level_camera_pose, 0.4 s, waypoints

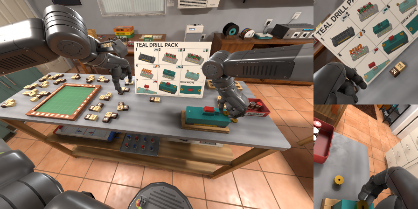R 287 361 282, 0 100 0, 85 -1 -53, 20, tips 15 29 125, 24 64 125, 6 63 125, -10 43 56, -22 41 51. L -135 247 345, 0 100 0, -31 0 -95, 39, tips 15 -9 124, 15 -83 125, 7 -43 74, -10 -40 66, -22 -39 60. Base. Head 18 40. Camera 418, -3 73 68, 100 4 0
R572590320500600500585499447020t500500500i500500500m500500500r500500500l500500500 L466562336500600500469500405039t500500500i500500500m500500500r500500500l500500500 B500500500 E500500

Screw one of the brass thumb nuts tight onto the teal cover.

R572590321500600500591500458031t500495500i500505500m500507500r500500504l501497503 L466562336500600500468500405039i500501500
